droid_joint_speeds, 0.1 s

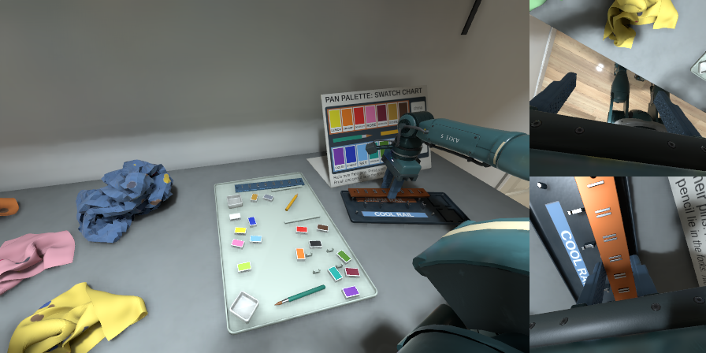R joints 76 85 -86 70 -88 81 -75, 377 -633 42, -1 0 -100, 86 -51 -1, 35. L joints -17 128 50 130 135 -86 61, 284 210 283, 0 0 -100, 0 -100 0, 110. Torso joints 334. Base. Head -30 36. Camera 105 -44 478, 70 -40 -59, -50 -87 0

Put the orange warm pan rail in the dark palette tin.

[-0.03, 0.03, -0.02, 0.04, 0.01, -0.05, 0.06, 0.77, 0.00, 0.00, 0.00, 0.00, 0.00, 0.00, 0.00, 0.00, 0.000, 0.000, 0.000, 0.00, 0.00, 0.00]
